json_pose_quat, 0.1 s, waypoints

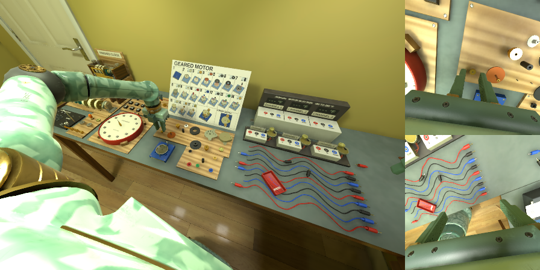R 519 -356 232, 0 0 -100, 0 -100 0, 110. L 469 469 34, 0 0 -100, 17 -98 0, 28. Base. Camera 148 39 529, 58 33 -74, 49 -87 0
{"right": {"position": [0.519, -0.356, 0.232], "rotation": [0.000, -1.000, 0.000, 0.000], "gripper": 0.110}, "left": {"position": [0.469, 0.469, 0.034], "rotation": [0.000, -0.996, -0.087, 0.001], "gripper": 0.028}, "base": [0.000, 0.000, 0.000]}

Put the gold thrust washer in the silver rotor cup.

{"right": {"position": [0.519, -0.355, 0.232]}, "left": {"position": [0.469, 0.469, 0.019], "rotation": [0.001, -0.996, -0.091, 0.001]}, "base": [0.001, 0.000, 0.001]}
